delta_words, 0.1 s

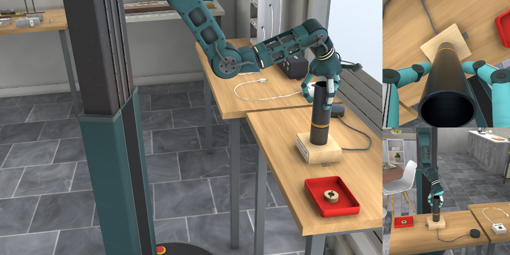R 390 581 1227, 0 100 0, -83 0 -56, 57, tips 0 -36 152, 32 19 152, -31 18 152. Base. Camera 1579, -2 47 88, 100 5 0

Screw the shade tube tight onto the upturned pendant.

R right 1 down 1 near 1 ccw 28 open 3t500500500i500501500m498501500 B500500500
